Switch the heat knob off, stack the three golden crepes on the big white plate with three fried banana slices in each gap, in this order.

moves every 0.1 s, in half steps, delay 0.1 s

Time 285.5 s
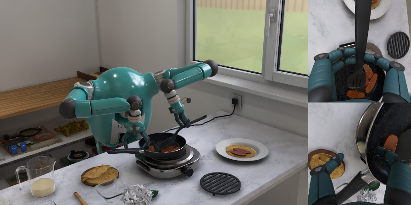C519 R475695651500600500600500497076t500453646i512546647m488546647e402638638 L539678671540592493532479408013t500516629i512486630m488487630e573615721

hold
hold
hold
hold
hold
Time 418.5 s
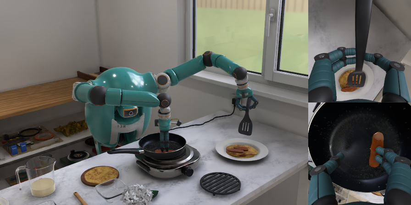C519 R511692656500600508496508400076t500453645i512546646m488546647e436625646 L630678730527595518592481465013t500516629i512486630m488487630e582616787

hold
hold
hold
hold
hold
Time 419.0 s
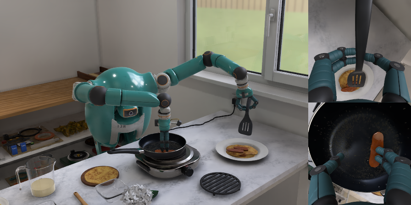C519 R511692656500600509496509400075t500453645i512546646m488546647e436625646 L630678730527595518592481465013t500516629i512486630m488487630e582616787

hold
hold
Rm500501500
hold
hold
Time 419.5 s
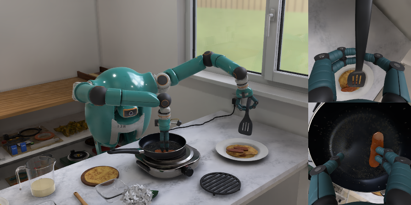C519 R511692656500600509496509400076t500453645i512546646m488546647e436625646 L630678730527595518592481465013t500516629i512486630m488487630e582616787

hold
Ri500500501
hold
hold
hold
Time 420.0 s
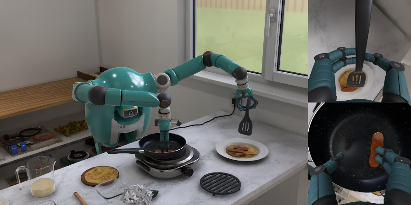C519 R511692656500600509496509400076t500453645i512546647m488546646e436625646 L630678730527595518592481465013t500516629i512486630m488487630e582616787

hold
hold
Ri500500499
Rm500500501
hold
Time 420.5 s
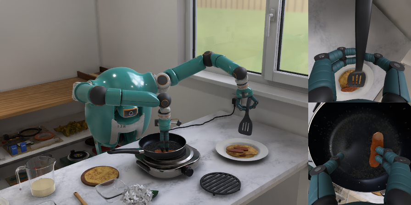C519 R511692656500600509496509400076t500453645i512546647m488546647e436625646 L630678730527595518592481465013t500516629i512486630m488487630e582616787

hold
hold
hold
Rm500500499
hold
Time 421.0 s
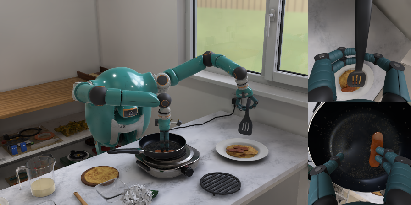C519 R511692656500600509496509400076t500453645i512546646m488546647e436625646 L630678730527595518592481465013t500516629i512486630m488487630e582616787

hold
hold
hold
hold
hold
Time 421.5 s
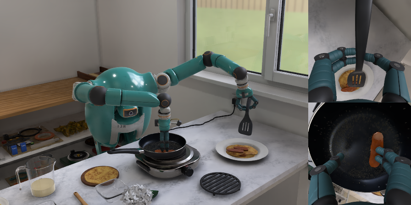C519 R511692656500600509496509400076t500453645i512546646m488546646e436625646 L630678730527595518592481465013t500516629i512486630m488487630e582616787

hold
Ri500500501
hold
hold
hold
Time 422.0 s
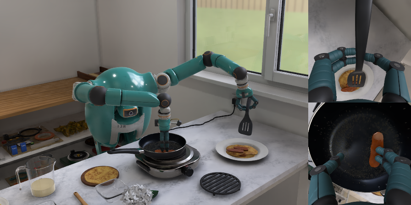C519 R511692656500600509496509400076t500453645i512546647m488546646e436625646 L630678730527595518592481465013t500516629i512486630m488487630e582616787

hold
hold
hold
hold
hold
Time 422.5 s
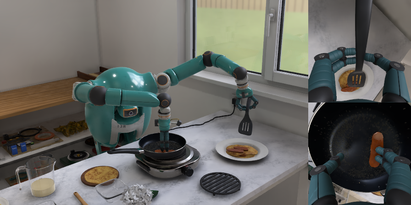C519 R511692656500600509496509400076t500453645i512546647m488546646e436625646 L630678730527595518592481465013t500516629i512486630m488487630e582616787

hold
Ri500501499
hold
hold
hold
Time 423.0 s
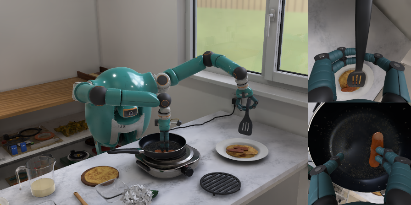C519 R511692656500600509496509400076t500453645i512546646m488546646e436625646 L630678730527595518592481465013t500516629i512486630m488487630e582616787

hold
hold
hold
Ri500500501m500500501 Lm500511494
hold
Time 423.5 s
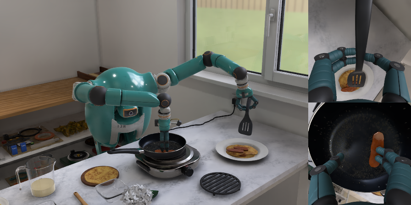C519 R511692656500600509496509400076t500453645i512547646m488546646e436625646 L630678730527595518592481465013t500516629i512486630m488487630e582616787

hold
Ri500499500
hold
hold
hold
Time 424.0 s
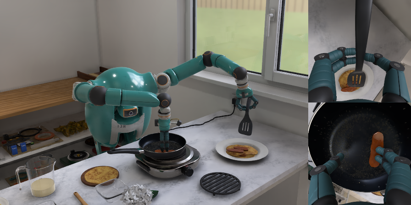C519 R511692656500600509496509400076t500453645i512546647m488546647e436625646 L630678730527595518592481465013t500516629i512486630m488487630e582616787

hold
Rm500500499
hold
hold
hold
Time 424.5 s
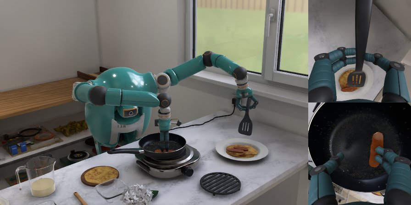C519 R511692656500600509496509400075t500453645i512546647m488546646e436625646 L630678730527595518592481465013t500516629i512486630m488487630e582616787

hold
R500502500 L499488490498510501500
R500502500502502499500 L498474480498522501500
R497500503504500499500i500501500 L495464472499530503500
R496500506506496500500m500500501 L494462468497534503500
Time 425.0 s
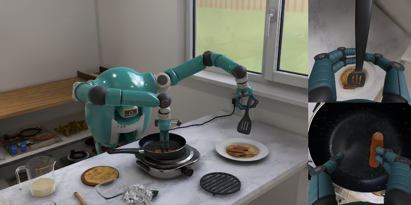C519 R511692656500600509495509401075t500453645i512546647m488546646e436625646 L630676728528595515589480458013t500516629i512486630m488487630e582616787

R493498511510490499500 L494460468496536501500
R492496513513488500500 L493460466496536501500
R488496514515486501500 L488466464497536503500
R487496517517484501500 L483472461499536503500
R487496517519484500500 L478478459498536501500
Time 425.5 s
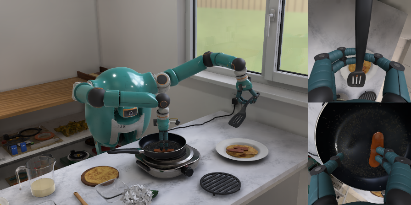C519 R509691659499598518504518402076t500453645i512546647m488546647e435627645 L628666719528596503571481432013t500516629i512486630m488487630e583617786

R485494519521482501500 L473484454498536501500
R484494522522480503500 L466488452501536502500
R486496521523478505500 L462492449501536502500
R485494519523478505500i500499500 L462494449501534502500e510514472
R485494519521480506500 L461494450499536503500e510514467
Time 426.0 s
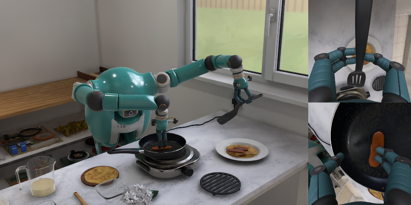C519 R504689665491593537522538410076t500453645i512546647m488546647e434632644 L618661705526596492542482411013t500516629i512486630m488487630e587623779

R486498521514480504500 L461492450499536503500e510520467
R487500523505480503500 L461496452501536502500e510520461
R487500523501482502500m500501499 L462492449501536502500
R487500519500484500500 L462492449501536502500
R488502516502486499500 L462494449501536502500
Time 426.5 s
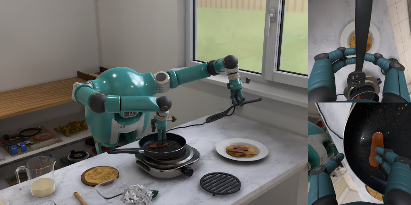C519 R500688671482589542534545418075t500453645i512546647m488545647e436634645 L609660692521597485513482402013t500516629i512486630m488487630e589627771

R490500516500488500500i500501500m500501500 L461494450499536503500
R494500513500490500500 L461494450499536503500
R496500508500492500500 L463492451501534502500
L462492449501534502500
R498500501 L462494449501536502500
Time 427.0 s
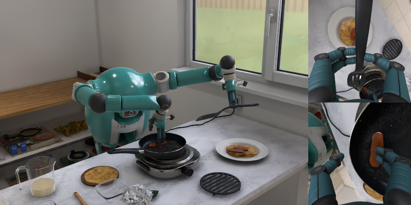C519 R498688674478589540543545422076t500453645i512546646m488546646e436634645 L598658678513597480481483403013t500516629i512486630m488487630e589632758

L462494449501536502500
L463494451499536503500
Rm500500501 L464494455499532503500
L471496463501526502500e490494463
L484498478500514500500e494492481
